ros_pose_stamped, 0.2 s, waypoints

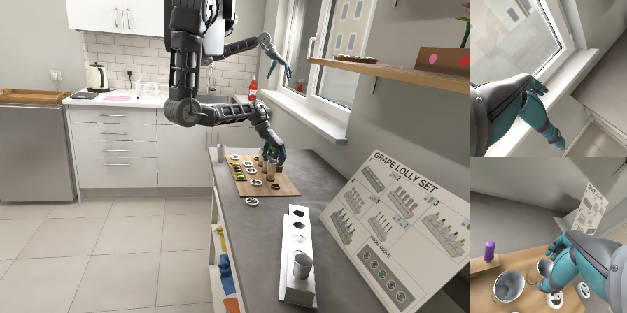R 350 -59 99, 1 -1 -100, 86 -51 1, 56, tips 15 10 125, 24 81 126, 6 80 126, -10 40 66. L 323 499 384, 0 0 -100, -100 0 0, 96, tips 15 12 123, 21 -106 124, 4 -106 125, -13 -107 122. Base. Camera 334 -1195 553, -12 92 -37, 98 16 8
right_pose: {position: {x: 0.3499, y: -0.0594, z: 0.0995}, orientation: {x: 0.868, y: 0.497, z: 0.002, w: 0.005}}
right_gripper: {position: 0.0558}
right_thumb: {thumb_x: 0.0148, thumb_y: 0.0098, thumb_z: 0.1247}
right_index: {index_x: 0.0235, index_y: 0.0815, index_z: 0.1256}
right_middle: {middle_x: 0.0061, middle_y: 0.0796, middle_z: 0.1256}
right_ring: {ring_x: -0.0099, ring_y: 0.0405, ring_z: 0.0659}
left_pose: {position: {x: 0.3231, y: 0.4990, z: 0.3836}, orientation: {x: -0.707, y: 0.707, z: 0.000, w: 0.000}}
left_gripper: {position: 0.0960}
left_thumb: {thumb_x: 0.0150, thumb_y: 0.0120, thumb_z: 0.1231}
left_index: {index_x: 0.0211, index_y: -0.1057, index_z: 0.1242}
left_middle: {middle_x: 0.0040, middle_y: -0.1062, middle_z: 0.1253}
left_ring: {ring_x: -0.0125, ring_y: -0.1069, ring_z: 0.1215}
base: {forward: 0.0000, left: 0.0000, turn_left: 0.000}

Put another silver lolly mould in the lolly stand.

right_pose: {position: {x: 0.3499, y: -0.0594, z: 0.0915}, orientation: {x: 0.868, y: 0.497, z: 0.003, w: 0.004}}
right_gripper: {position: 0.0472}
right_thumb: {thumb_x: 0.0147, thumb_y: 0.0130, thumb_z: 0.1247}
right_index: {index_x: 0.0236, index_y: 0.0765, index_z: 0.1256}
right_middle: {middle_x: 0.0061, middle_y: 0.0736, middle_z: 0.1257}
right_ring: {ring_x: -0.0100, ring_y: 0.0408, ring_z: 0.0654}
